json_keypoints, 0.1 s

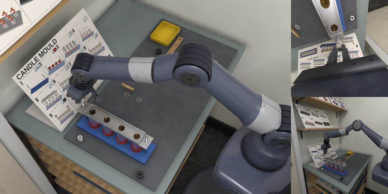R 687 264 180, 26 3 -97, -12 99 0, 17. Base. Camera 102 642 1166, 34 -44 -83, -79 -62 1
{"arm": {"points": [656.2, 260.6, 295.6, 689.3, 245.8, 179.7, 684.7, 282.5, 179.6]}, "base": [0.0, 0.0, 0.000]}

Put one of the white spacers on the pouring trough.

{"arm": {"points": [655.9, 260.5, 288.3, 688.6, 248.6, 172.4, 684.8, 279.5, 172.3]}, "base": [0.0, -0.1, 0.000]}
